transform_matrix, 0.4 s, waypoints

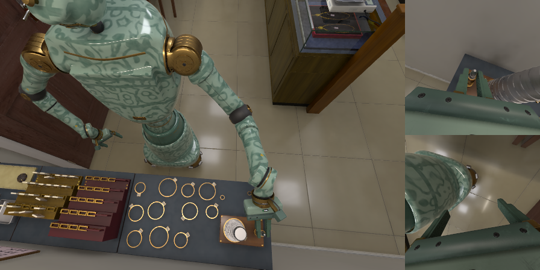R 126 -320 546, -10 23 -97, 48 -84 -25, 110. L 584 516 952, 77 11 -63, 15 -99 0, 19. Base. Camera 539 338 1650, -40 -6 -92, -6 100 -4
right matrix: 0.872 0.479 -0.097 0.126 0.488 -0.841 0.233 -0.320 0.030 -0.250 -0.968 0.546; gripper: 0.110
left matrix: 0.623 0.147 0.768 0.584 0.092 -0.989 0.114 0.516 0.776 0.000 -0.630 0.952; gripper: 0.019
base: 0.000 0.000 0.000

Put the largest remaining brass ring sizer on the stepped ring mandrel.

right matrix: 0.872 0.479 -0.098 0.127 0.488 -0.841 0.232 -0.320 0.029 -0.250 -0.968 0.546
left matrix: 0.633 0.146 0.760 0.583 0.092 -0.989 0.114 0.516 0.769 -0.003 -0.640 0.943; gripper: 0.013
